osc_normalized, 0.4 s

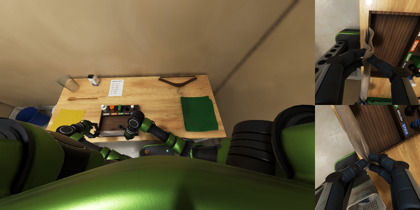R 255 184 187, 20 24 -95, 92 -38 10, 2, tips 0 -9 143, 12 10 145, -12 9 145. L 267 419 186, -4 -15 -99, 100 -6 -3, 0, tips 0 7 142, 12 -9 144, -12 -9 145. Base. Camera 93 -1 942, 44 -2 -90, -4 -100 0

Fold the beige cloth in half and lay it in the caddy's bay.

[0.118, 0.097, -0.212, -0.111, 0.041, 0.061, 1.00, 0.000, 0.000, 0.000, 0.000, 0.000, 0.000, 0.000, 0.000, 0.000, 0.081, 0.096, -0.211, 0.044, -0.038, 0.051, 1.00, 0.000, 0.000, 0.000, 0.000, 0.000, 0.000, 0.000, 0.000, 0.000, 0.000, 0.000, 0.000]
